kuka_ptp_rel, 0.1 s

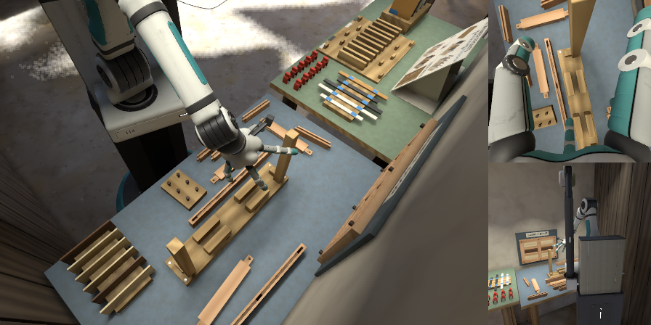R joints -17 7 124 36 53 39, 425 238 261, -11 46 -88, 69 -61 -40, 158, tips 0 -89 147, 113 -37 129, 52 72 147, -52 72 147, -113 -37 129. Torso joints 649. Base. Camera 790 -5 934, -46 27 -85, 44 90 5

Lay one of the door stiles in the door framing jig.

PTP_REL {A1 0.28, A2 2.16, A3 -2.65, A4 -1.63, A5 0.36, A6 -1.90}
GRIP(145.0)
SET_thumb({thumb_x 0.0, thumb_y 3.9, thumb_z 0.1})
SET_middle({middle_x -2.5, middle_y -2.8, middle_z 0.1})
SET_ring({ring_x 2.5, ring_y -2.8, ring_z 0.1})
